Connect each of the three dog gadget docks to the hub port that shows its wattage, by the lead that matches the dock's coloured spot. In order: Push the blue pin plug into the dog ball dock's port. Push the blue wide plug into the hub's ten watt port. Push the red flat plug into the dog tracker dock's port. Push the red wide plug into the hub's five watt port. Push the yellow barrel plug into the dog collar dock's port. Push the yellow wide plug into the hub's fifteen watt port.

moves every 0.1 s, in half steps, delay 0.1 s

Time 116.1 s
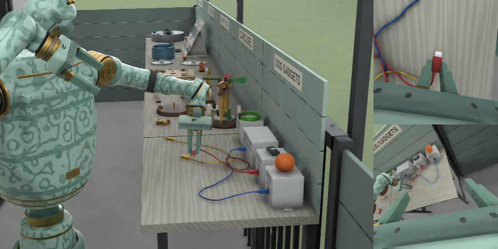C518 R445570560576561524505531405110e371580498 L506661667496596471401500512017e462614740

L526502533502462499500
L528502532502462499500
L528504532500460500500
L526502533500460500500
L526502533502462499500
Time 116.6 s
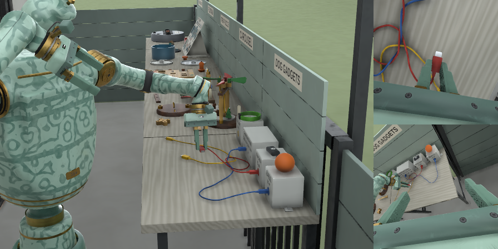C518 R445570560576561524505531405110e371580498 L513661676506596471403499476017e457615742

L526502533502462499500
L528502532502462499500e491506504
L528502532502462499500e492506503
L528502532502460499500
L526502533502460499500
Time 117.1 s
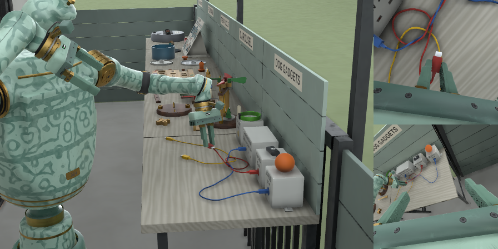C518 R445570560576561524505531405110e371580498 L520661685516596476417500444017e455616743

L526502533500462500500
L526502533500462500500
L528502532502462499500
L528502532502462499500
L526502533502462499500
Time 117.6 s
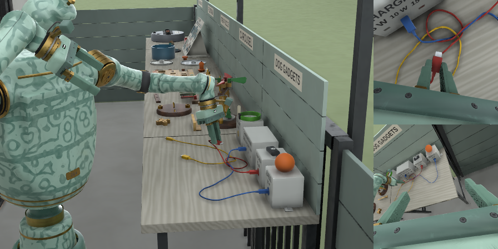C518 R445570560576561524505531405110e371580498 L528661694524596483443500418017e455614744

L527502535501460497500
L528504532501460497500
L528506529502462499500
L528512525502462499500e518488495
L527520520500460500500e519492492
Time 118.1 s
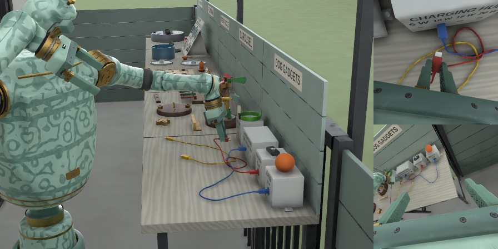C518 R445570560576561524505531405110e371580498 L535661702529596493476500403017e458612743

L527528516500462500500e525484491
L525530510502466499500
L520526506502474499500
L514518503499484498500
hold
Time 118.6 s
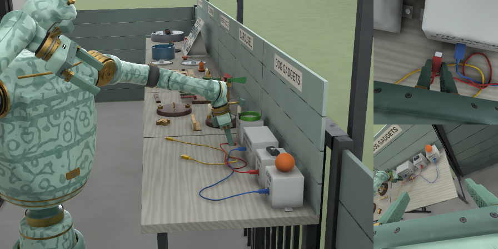C518 R445570560576561524505531405110e371580498 L542668705529596502506500400017e464609741

L500504500500498500500
hold
hold
L506504501
L511504502
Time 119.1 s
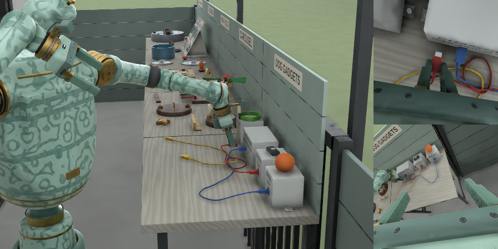C518 R445570560576561524505531405110e371580498 L542669705529596502508500400017e464609740

L514504500
L514504500
L513502501
L509500503
L510500501
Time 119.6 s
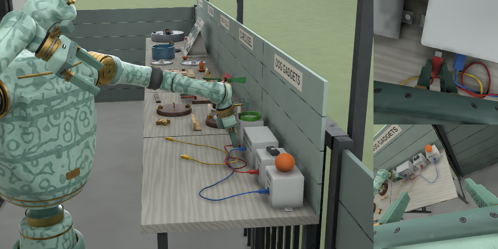C518 R445570560576561524505531405110e371580498 L546669705529596502508500400017e466611738

L510502501
L512502500
L513502501
L516502502
L520504501
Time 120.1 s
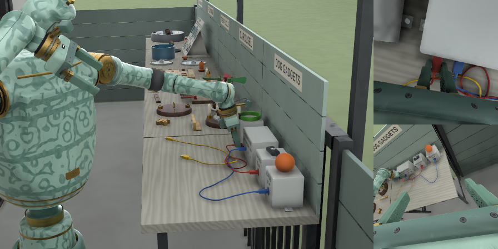C518 R444570560576560524505531405110e371580498 L547669706528596502508500400017e468612737

L523504502
L525504503
hold
L521504503
hold
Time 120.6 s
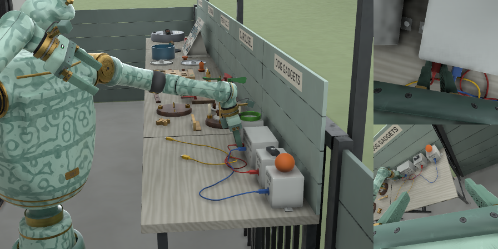C518 R444569560576560524505531405110e371580498 L549669706527596502508500400017e469614735

hold
L508502502501500497500
L500502500500500500513
hold
hold
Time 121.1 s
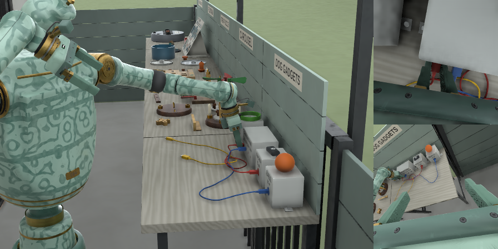C518 R445570560576561524505531405110e371580498 L549669705526596501507500400030e469613736

L497500499
L496498500
L494490502500498500500
L488478500500492500500
L478474500502480499500
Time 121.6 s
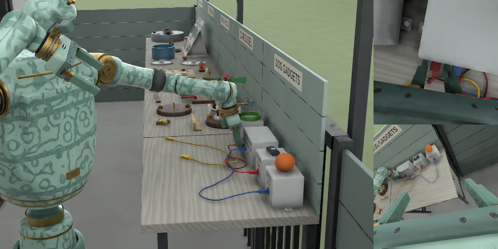C518 R445570560576561524505531405110e371580498 L548667706527596502509500400030e468610737

L471474500502468499500
L468480502499462498500
L466488503499462498503e494456516
L463494505502462499500e490478511
L462498508502460499500e488500508
